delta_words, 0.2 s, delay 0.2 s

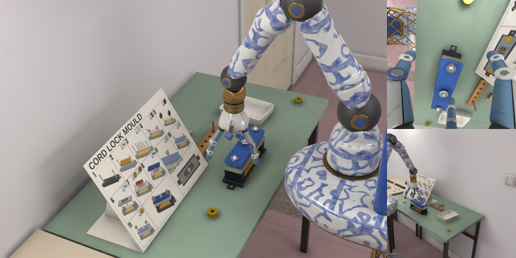R 67 1082 1422, -1 100 -1, -75 0 67, 142, tips 0 -81 147, 70 41 147, -71 41 146. Base. Camera 1209, -3 57 82, 100 5 0

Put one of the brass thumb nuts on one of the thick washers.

R left 17 up 23 near 35 ccw 11 close 29t500517500i485491500m517491500 B500500500
